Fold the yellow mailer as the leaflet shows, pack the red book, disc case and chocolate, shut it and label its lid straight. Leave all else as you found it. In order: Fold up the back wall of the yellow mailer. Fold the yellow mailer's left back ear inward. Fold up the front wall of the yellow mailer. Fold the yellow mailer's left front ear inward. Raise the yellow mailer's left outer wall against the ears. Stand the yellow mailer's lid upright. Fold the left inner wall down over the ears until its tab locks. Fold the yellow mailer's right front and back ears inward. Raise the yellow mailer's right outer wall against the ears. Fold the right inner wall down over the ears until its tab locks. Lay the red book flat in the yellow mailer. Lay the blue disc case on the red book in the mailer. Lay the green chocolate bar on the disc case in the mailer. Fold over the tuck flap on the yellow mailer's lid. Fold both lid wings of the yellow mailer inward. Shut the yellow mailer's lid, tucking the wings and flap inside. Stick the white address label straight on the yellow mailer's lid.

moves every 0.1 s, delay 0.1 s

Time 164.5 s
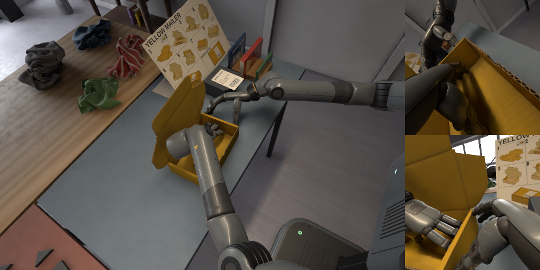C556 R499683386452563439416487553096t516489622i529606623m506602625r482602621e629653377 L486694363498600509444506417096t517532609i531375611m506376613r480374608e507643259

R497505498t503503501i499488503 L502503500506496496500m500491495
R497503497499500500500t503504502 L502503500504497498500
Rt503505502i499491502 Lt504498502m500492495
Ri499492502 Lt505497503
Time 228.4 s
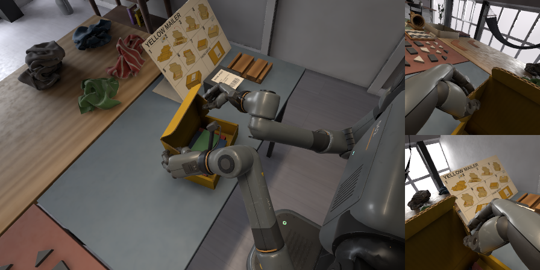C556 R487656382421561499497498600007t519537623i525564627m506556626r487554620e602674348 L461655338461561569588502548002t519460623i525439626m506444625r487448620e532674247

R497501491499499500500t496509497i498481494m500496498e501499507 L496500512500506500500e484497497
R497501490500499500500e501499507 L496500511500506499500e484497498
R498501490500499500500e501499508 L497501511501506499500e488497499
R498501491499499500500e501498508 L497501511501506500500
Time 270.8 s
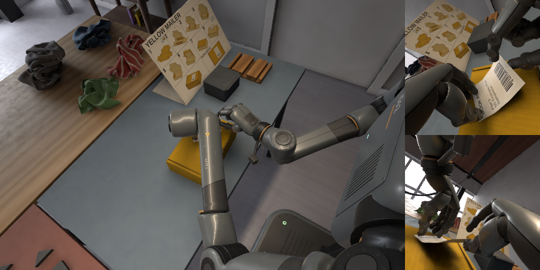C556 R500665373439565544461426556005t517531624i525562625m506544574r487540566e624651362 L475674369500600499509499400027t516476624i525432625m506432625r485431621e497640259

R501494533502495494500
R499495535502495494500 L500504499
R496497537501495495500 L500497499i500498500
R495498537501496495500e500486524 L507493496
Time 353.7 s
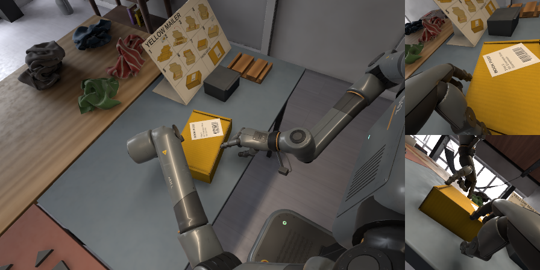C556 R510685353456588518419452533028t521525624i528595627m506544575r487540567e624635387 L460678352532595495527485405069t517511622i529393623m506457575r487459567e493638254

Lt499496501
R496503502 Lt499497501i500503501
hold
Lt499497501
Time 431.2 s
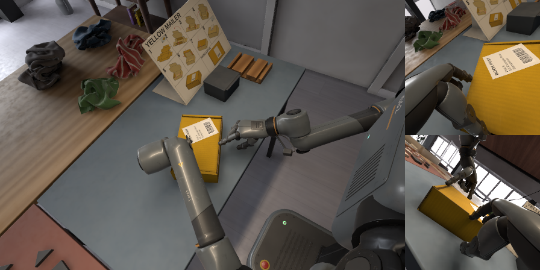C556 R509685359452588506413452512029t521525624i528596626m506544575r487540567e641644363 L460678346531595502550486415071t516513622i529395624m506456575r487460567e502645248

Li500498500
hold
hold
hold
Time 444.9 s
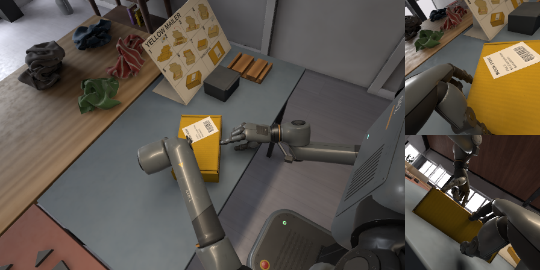C556 R508687360430571507429430508027t521525624i528593627m506544575r487540567e636650322 L460678346531595503552486416067t517512622i528401625m506456575r487460567e502645248

hold
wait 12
R496496500
R495494501500500499500
R495492501500500498500
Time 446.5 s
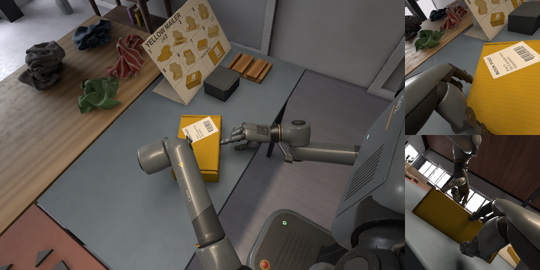C556 R508687360430571507429430508027t521525624i528593627m506544575r487540567e635650322 L460678346531595503552486416067t517512622i528401625m506456575r487460567e502645248

R496492500500500498500
R496493500500500498500
R496492500499500498500
R496492500499500498500
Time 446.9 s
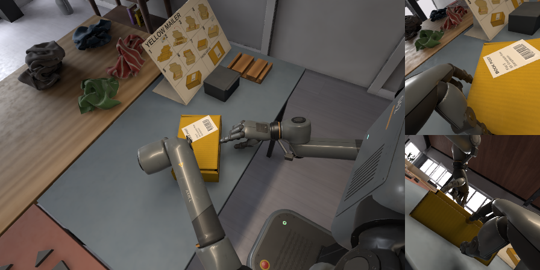C556 R508684360432573507427432508027t521525624i528593627m506544575r487540567e638650327 L460678346531595503552486416067t517512622i528400625m506456575r487460567e502645247

R496492500500500497500
R495491500500499497500
R495491500
R496494499500500499500
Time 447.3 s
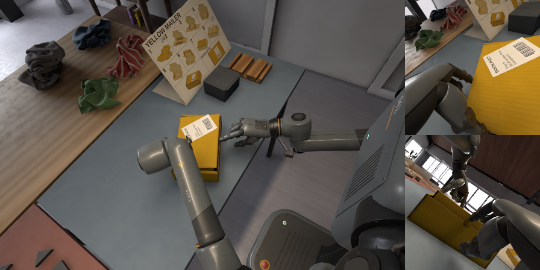C556 R508681360435576507425435508026t521525624i528591627m506544575r487540567e641649338 L460678346531595503552486416067t517512622i528400625m506456575r487460567e502645248

R497497499
hold
hold
Lt499496501
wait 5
Lt500495501
hold
hold
hold
hold
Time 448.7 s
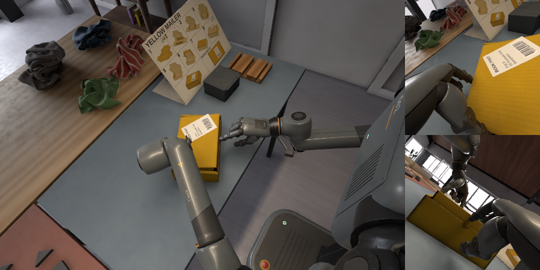C556 R508681360436576507424435508027t521525624i528592627m506544575r487540567e642648342 L460678346531595503551486415068t517513622i528400625m506456575r487460567e502645248

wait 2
R495495501499498499500
R493492502
R493492502500498498500
R494492501500499497500
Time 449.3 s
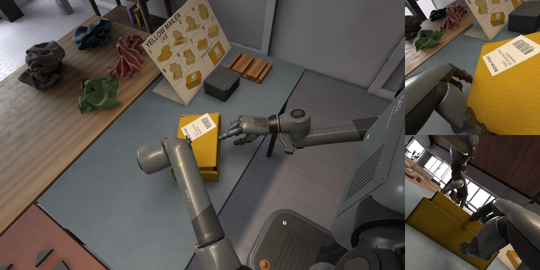C556 R507679361436577505423436508026t521525624i527590628m506544575r487540567e643647349 L460678346531595503552486416068t517512622i528400625m506456575r487460567e502645248

R495492500
R495493500499500497500
R495492500499500497500
R495493500500500497500
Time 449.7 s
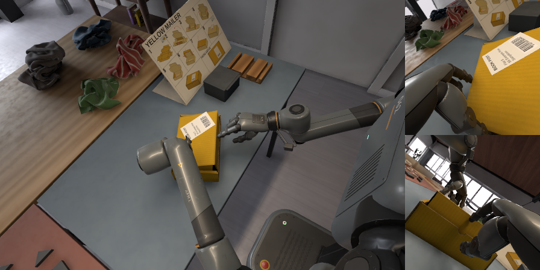C556 R506675361439579505421439507026t521525624i527590628m506544575r487540567e642643363 L460678346531595503552486416068t517512622i529399625m506456575r487460567e502645248

R495494500
R495495500500499498500
R496497500
hold
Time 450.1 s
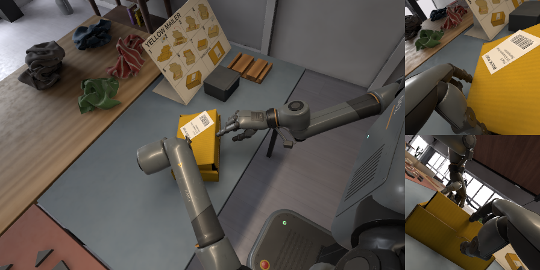C556 R506673361441581505420441507026t521525624i527590628m506544575r487540567e640639372 L460678346531595503552486416068t517512622i529399625m506456575r487460567e502645248

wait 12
Lt500496500
hold
hold
R500500499 Lt500496501
R503499499
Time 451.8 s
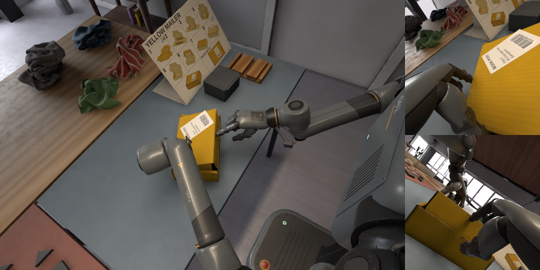C556 R506673361441581505420441507027t521525624i528592627m506544575r487540567e640639372 L460678346531595503552486416068t517512621i529399625m506456575r487460567e502645247

R505498499
R507497500
R513497504
R517497508e516488499
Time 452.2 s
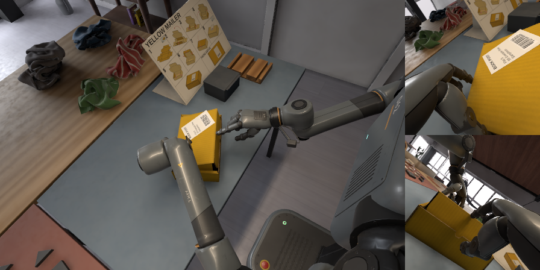C556 R509672361442581505419441507031t521525624i529601625m506544575r487540567e643638372 L460678346531595503551486415068t517513621i528400625m506456575r487460567e502645247

R519497509e518488496
R520497509e520490491
R520497509e520491487
R520497510e519491485
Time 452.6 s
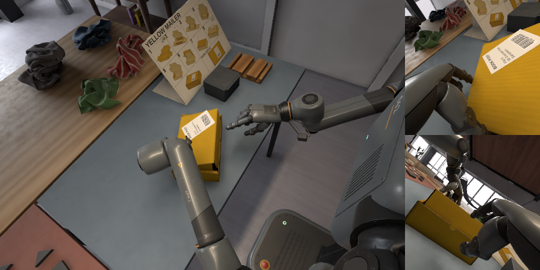C556 R517671365442581505419441507032t521524624i529601625m506544575r487540567e651633370 L460678346531595503551486415068t517513621i528400625m506456575r487460567e502645247

R520497510e518491483
R518497509e516492484
R511499505e509496490
Re503499496
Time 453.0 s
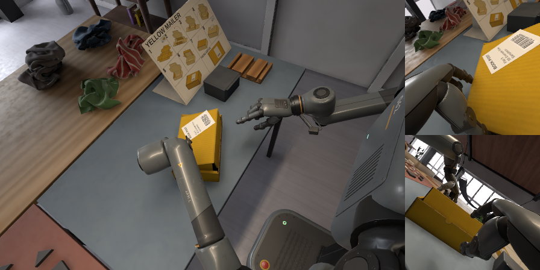C556 R526669369442581505419442507032t521524624i529601625m506544575r487540567e659629363 L460678346531595503551486415067t517512621i528400625m506456575r487460567e502645247

hold
hold
R500500501
Lt499496501
hold
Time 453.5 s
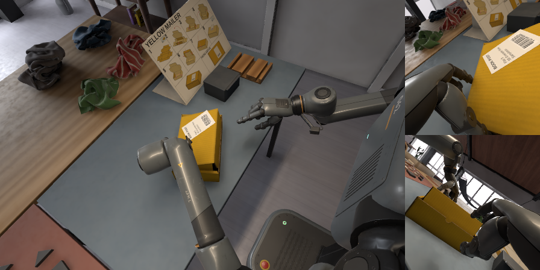C556 R526669369442581505419441507032t521524624i529601625m506544575r487540567e659629362 L460678346531595503551486415067t518512621i528401625m506456575r487460567e502645247

hold
L503504501501503500500t499495501
L504504501501505500500
L505504501500507500500
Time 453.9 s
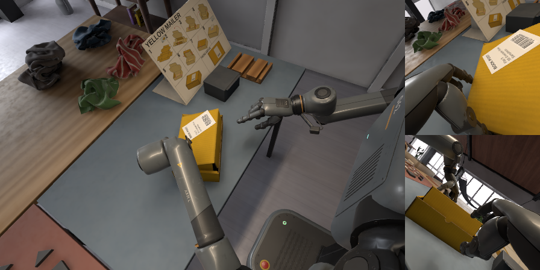C556 R526669369442581505419441507032t521524624i529601625m506544575r487540567e659629362 L461678346531595503549486414067t518513621i528401625m506456575r487460567e502645248

R500500500 L505504502500508500500t498495501
L505503501500508500500t497495501
L504503501500508500500
L504504501501508500500
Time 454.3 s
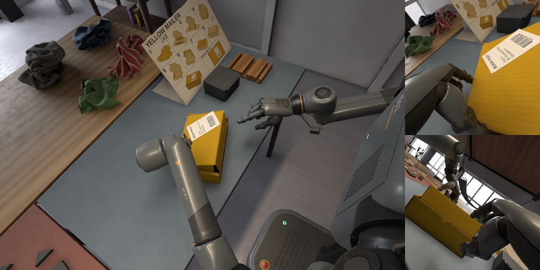C556 R526669369442581505419441507032t521524624i529601625m506544575r487540567e659629362 L462678347531595499540486410067t519512622i528401625m506456575r487460567e501644248

L504503500501508500500t496495501
L504503500500508500500
L504504501500508500500t495495500
L504504501500508500500
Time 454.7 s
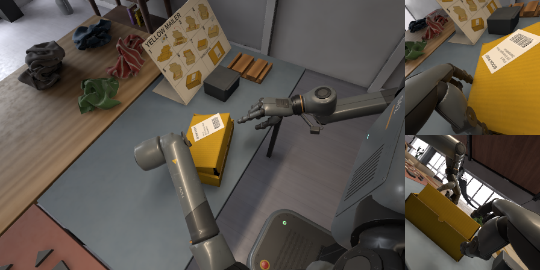C556 R526669369442581505419441507032t521524624i529601625m506544575r487540567e659629362 L464678348531595496531486406067t518513622i528401625m506456575r487460567e499643249

L505504500500508500500
L504503500500508500500t495494501
L503503500500507500500
L503504500500505500500
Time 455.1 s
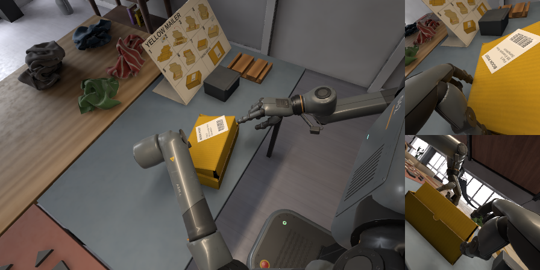C556 R526669369442581505419441507032t521524624i529601625m506544575r487540567e659629362 L465678348530595493522486403066t517512621i528402626m506456575r487460567e498642250

hold
L502504499501503499500
hold
L501504499t497495501
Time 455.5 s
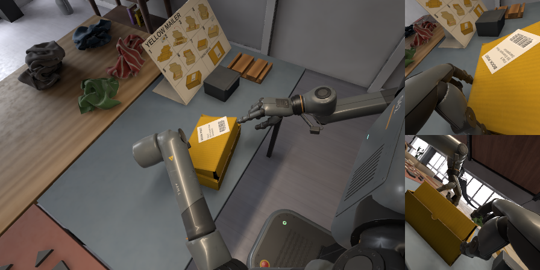C556 R526669369442581505419441507032t521524624i529601625m506544575r487540567e659629362 L465678348530595493519486403066t517512621i528402626m506456575r487460567e497642250

L501504499500501500500i499507501
hold
Lt497496500
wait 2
Lt497495501
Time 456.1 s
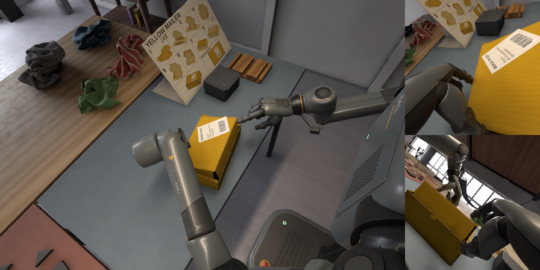C556 R526669369442581505419441507032t521524624i529601625m506544575r487540567e659629362 L465678348530595492519486403066t517512621i528402625m506456575r487460567e497642251

Lt498495501i499508501
hold
hold
Li499508502
Li499508502
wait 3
Li499508501
Lt498495501
Li499507501
hold
Lt498495501
Lt499496501i499508502
Lt499496500
hold
hold
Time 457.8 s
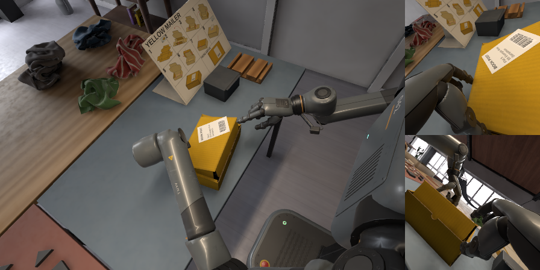C556 R526669369442581505419441507032t521524624i529601625m506544575r487540567e659629362 L465678348530595492519486403066t517512621i528402626m506456575r487460567e497641251

Li499507501
Li499506501
hold
Li499505501
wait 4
Li499505501
hold
Li499504501
hold
hold
hold
Li499504501
hold
Li500503500
hold
Li500502500
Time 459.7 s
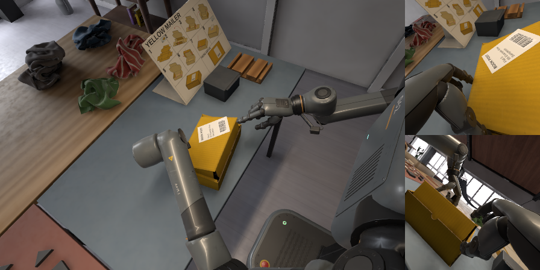C556 R526669369442581505419441507032t521524624i529601625m506544575r487540567e659629362 L465678348530595492519486403066t517511621i528401625m506456575r487460567e497642250

hold
Li499503501
hold
Li499505501
Rt500499500m500500501
Rt499490501i500502499m500502513
Rt497477501i500504499m500514535 Li499505501
Rt497469499i500505499m500544546
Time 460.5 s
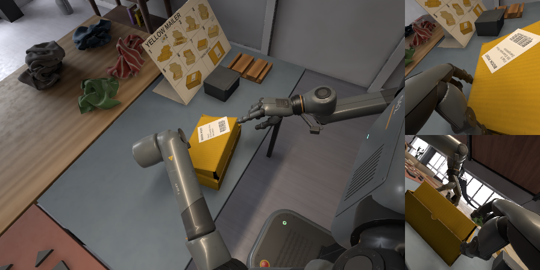C556 R526669369442581505419441507034t521522624i529601625m506544578r487540567e659629362 L465678348530595492519486403066t517511621i528401625m506456575r487460567e497642251

Rt497472497m500554535 Li499506501
Rm500548515
Rm500526502 Li499507502
Rm500512499
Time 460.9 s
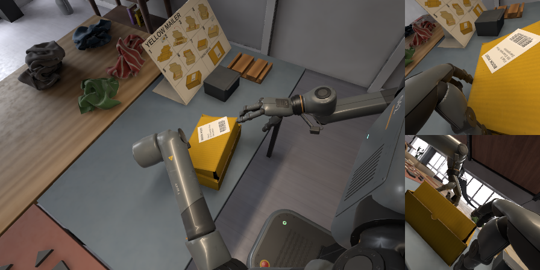C556 R526669369442581505419441507094t517490623i529605624m506595625r487540567e659629362 L465678348530595492519486403066t517511621i528402625m506456575r487460567e497642251

hold
Li499507501
hold
Li499506501
Li499505501
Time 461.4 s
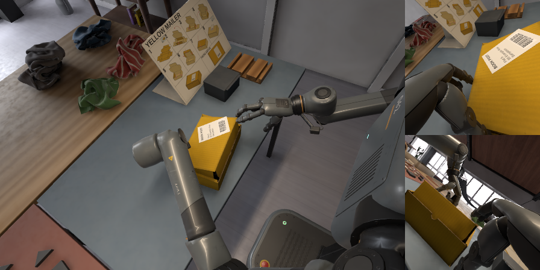C556 R526669369442581505419441507096t517487622i529605624m506607624r487540567e659629362 L465678348530595492519486403066t517511621i528402626m506456575r487460567e497642250

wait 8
R504497507t500512502i499495501m500494501
R509493514t500517502i499489501m500488501
R511492517t500516501i499490500m500488500
R511493517t500512500i499492499m500489500
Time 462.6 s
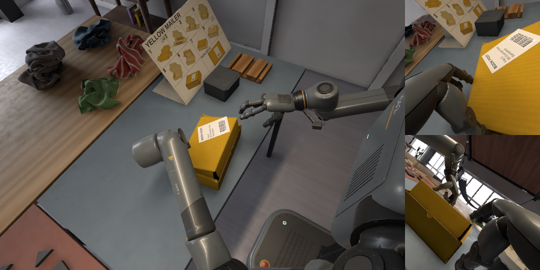C556 R528667373442581505419441507081t517500624i528596626m506599625r487540567e661627362 L465678348530595492519486403066t517511621i528402626m506456575r487460567e497642250

R506493518500499500500t500511500i499493499m500489500
R500494518500498500500t500514500i499489500m500488500
R492495518500498501500t500514500i499489500m500488500 Lt498497501
R486497515500497501500i499489500m500488500
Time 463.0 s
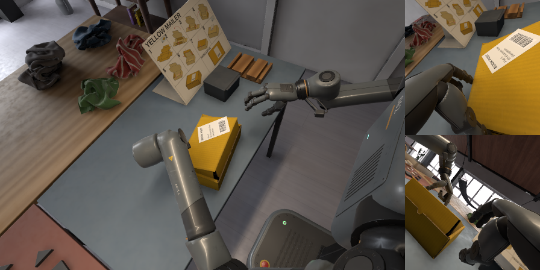C556 R530664381441581503419441505053t517515624i527584625m506585625r487540567e662624363 L465678348530595492519486403066t517511621i528402626m506456575r487460567e497642251

R483499514500497501500t500502500i499489500m500488500 Lt498496501
R482499513500497501500t500501500i500495500m500494500
R483499512500497501500t500498500i500498500
R483498512500496501500t500507499i500496499m500497499r500500499
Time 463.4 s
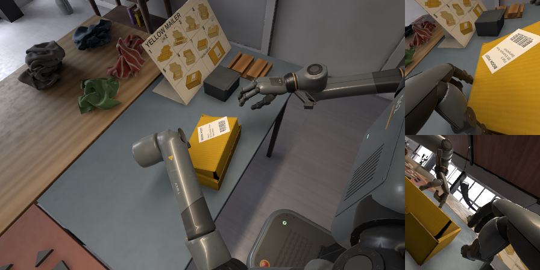C556 R522664387440580500420440502036t517521624i526574625m506573625r487540567e656626371 L465678348530595492519486403066t517511621i528402626m506456575r487460567e497642251

R482499510500495501500t500501500i500497500m500498500r500501500
R483501508500494501500t500505499i500496499m500497499 Li500505501
R485502504500494502500t500499500i500500501m500500501
R488502498500493502500i500501500m500501500e486512501
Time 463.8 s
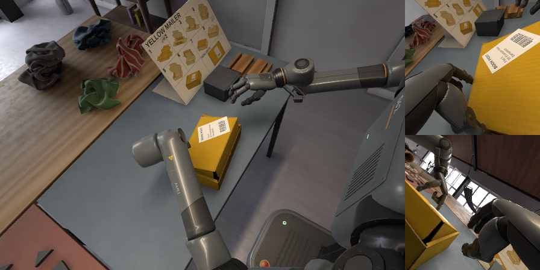C556 R515664391439579495421438495030t517524623i526570624m506570624r487541567e648629377 L465678348530595492519486403066t517511622i528402626m506456575r487460567e497641251

R489503495500492502500i500501500m500501500e486511501
R490503494500491502500r500499500e486509502
R490503494499491501500e486507503
R490503494499492501500e486506504
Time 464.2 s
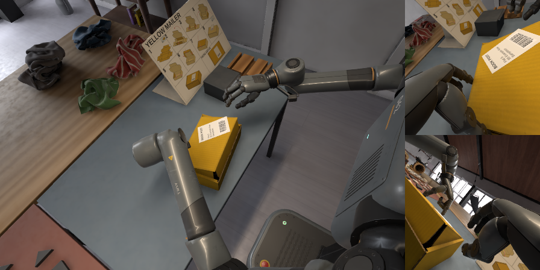C556 R510665388437577487425436485032t517523623i526571624m506571624r487540567e642634378 L465678348530595492519486403066t517511622i528402626m506456575r487460567e497642251

R489504494500492502500 Li500504501
R490504494500492502500
R490503494500491501500
R490503495499492501500
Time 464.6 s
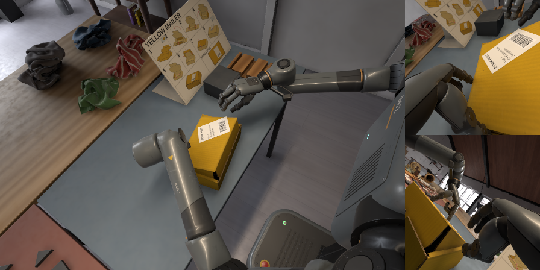C556 R506666385437575479429434476032t517523623i526571624m506571624r487540567e635637379 L465678348530595492519486403066t517511622i528401626m506456575r487460567e497641251

R494502497499495501500
hold
hold
hold
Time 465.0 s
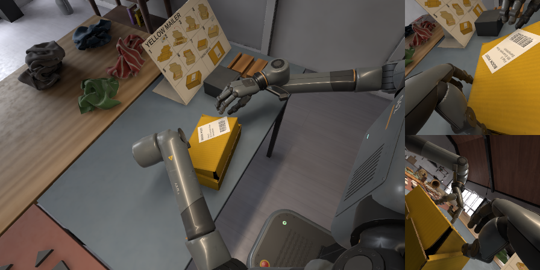C556 R504667383438574474431433472032t517523623i526571624m506571624r487540567e631638381 L465678348530595492518486403066t517511622i528401626m506456575r487460567e497641251

Li500504500
hold
Li500503500
Li500504501
hold
Li499506501
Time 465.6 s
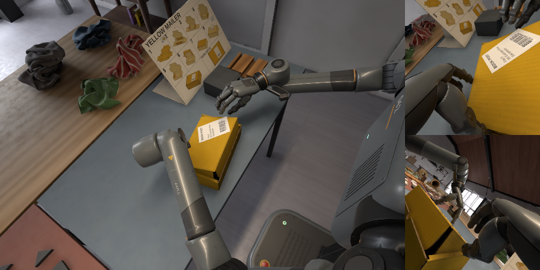C556 R504667383438574474431433473032t517523623i526571624m506571624r487540567e631637381 L465678348530595492518485403066t517511622i528401625m506456575r487460567e497641251

Li499506501
Li499507501
Li499507502
hold
Li499508502
hold
hold
Li499507501
hold
Li499506501
hold
hold
hold
hold
hold
hold
Li499506501
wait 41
Li499507501
hold
hold
hold
hold
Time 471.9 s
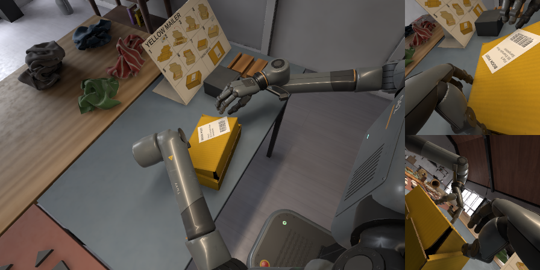C556 R504667383438574474431433473032t517523623i526571624m506571624r487540567e631637381 L465678348530595492519486403065t517511622i528403626m506456575r487460567e497641251

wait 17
R499501498
R499501496
R499501495
R499501495500501500500
R499501495
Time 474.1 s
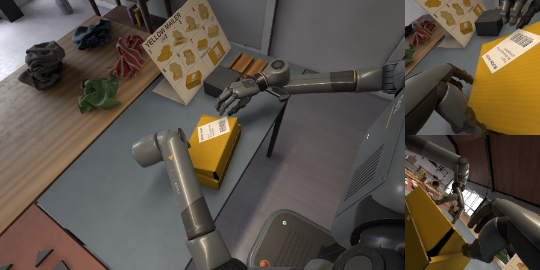C556 R503667382438574474431433472032t517523623i526571624m506571624r487540567e631638381 L465678348530595492519486403065t517511622i528403626m506456575r487460567e497641251

R499501495
R498500496
R498500497
R498500498
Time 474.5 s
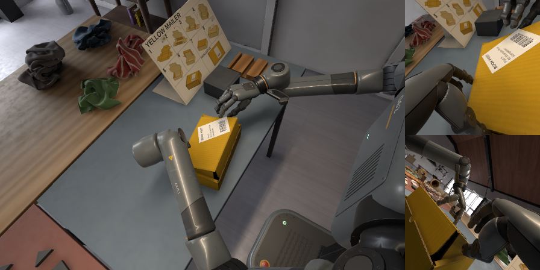C556 R503668380438574475431433473032t517523623i526571624m506571624r487540567e631638380 L465678348530595492519486403065t517511622i528403626m506456575r487460567e497641251

R499500499
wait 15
Lt499497500
hold
hold
hold
hold
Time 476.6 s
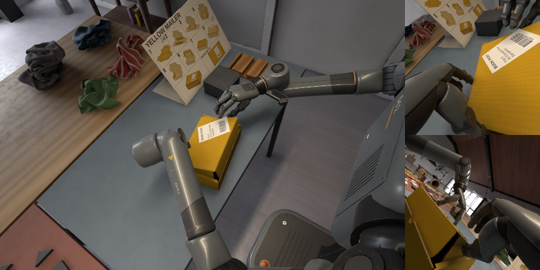C556 R503667379438574475431433473032t517523623i526571624m506571624r487540567e631638380 L465678348530595492519486403066t517512621i528403626m506456575r487460567e497641251

hold
hold
hold
Lt498496501
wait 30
Lt497496501
hold
hold
hold
hold
Lt498496500
hold
hold
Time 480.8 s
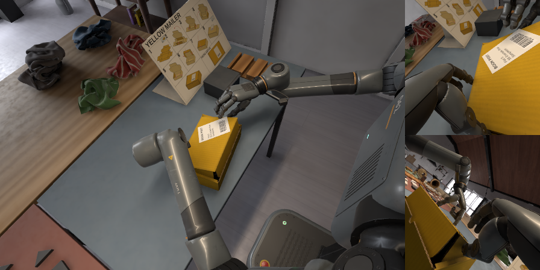C556 R503667379438574475431433473032t517523623i526571624m506571624r487540567e631638380 L465678348530595492519486403065t517511622i528403626m506456575r487460567e497641251

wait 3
R499500500
R498500500
R498499500
R499498500
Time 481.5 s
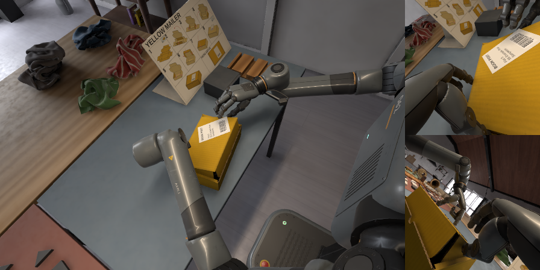C556 R502667379438574475431433473032t517523623i526571624m506571624r487540567e631638380 L465678348530595492519486403065t517512621i528403626m506456575r487460567e497641251

R499497500
R498497500
R498498500
R498498500
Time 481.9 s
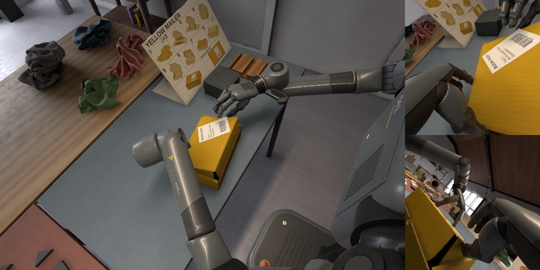C556 R502666379438574475431433473032t517522623i526571624m506571624r487540567e631638381 L465678348530595492519486403065t517512621i528403626m506456575r487460567e497641251

R498498500 Lt498496501
R498498499 Lt499496501
R498498499
R498498499
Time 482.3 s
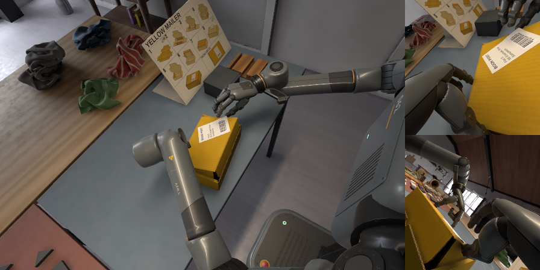C556 R501666379438574475431433473033t517522623i526571624m506571624r487540567e630638381 L465678348530595492519486403066t517512621i528403626m506456575r487460567e497641251

R498498499
R497498498
Rt501502500
hold
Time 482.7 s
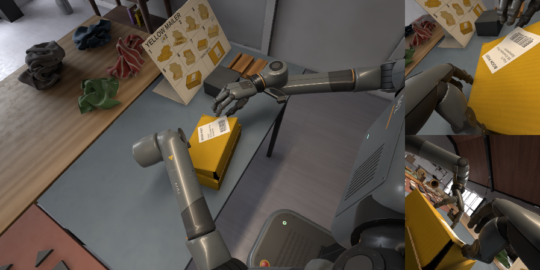C556 R500664379438574475431433473034t516521623i526571624m506571624r487540567e630637382 L465678348530595492519486403065t517512621i528403626m506456575r487460567e497641251

R499500499t501503500
hold
Rt501503500
hold
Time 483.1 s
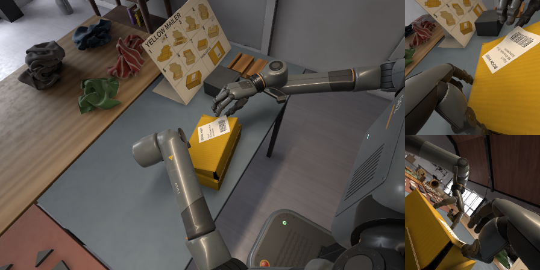C556 R500664379438574475431433473033t516521623i526571624m506571624r487540567e630637382 L465678348530595492519486403065t517512621i528403626m506456575r487460567e497641251

Rt501503500
hold
Rt501504500
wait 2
Rt502504500
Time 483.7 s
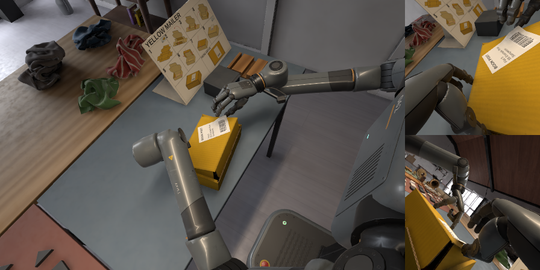C556 R500664379438574475431433473033t516522624i526571624m506571624r487540567e630637382 L465678348530595492519486403065t517512621i528403626m506456575r487460567e497641251

hold
hold
hold
hold
hold
hold
Rt502504499
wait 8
Rt502504499
hold
hold
R498499499
R497498499
R497498498
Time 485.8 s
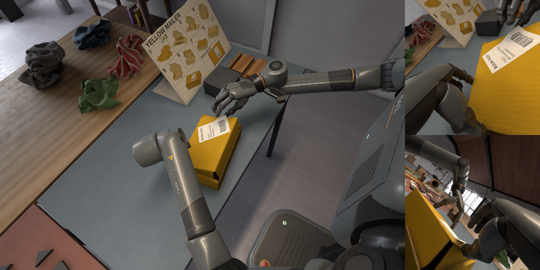C556 R500664379438574475431433473033t517522623i526571624m506571624r487540567e630637382 L465678348530595492519486403065t517512621i528403626m506456575r487460567e497641251

R497498498
R496497497
R495497497t501507499
R495498496
